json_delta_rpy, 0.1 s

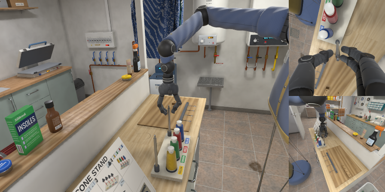R 638 -226 1055, -1 0 -100, 95 30 -1, 21, tips 0 -22 176, 15 22 178, -15 21 177. Base. Camera 376 784 1600, 35 -85 -39, -94 -35 -7

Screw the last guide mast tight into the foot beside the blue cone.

{"arm": {"position": {"x": 0.5, "y": 0.3, "z": 0.3}, "rotation": {"roll": 0.0, "pitch": -0.1, "yaw": 10.3}}}
